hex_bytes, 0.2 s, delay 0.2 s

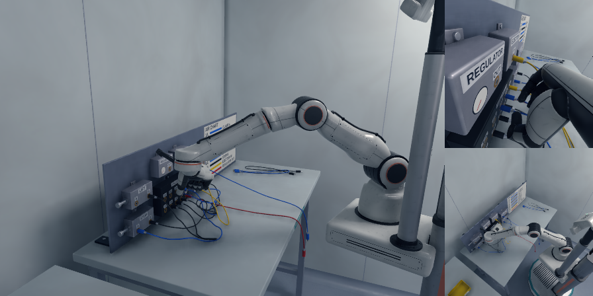R -144 514 1255, -32 88 34, 46 -17 87, 12, tips 25 43 155, 25 91 157, 9 61 105, -14 58 93, -30 56 83. Base. Camera 1471, 0 26 97, 100 -1 0

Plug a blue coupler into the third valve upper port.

7968757208167EF804EAF800800800800800800800800800800800800800800800800800800
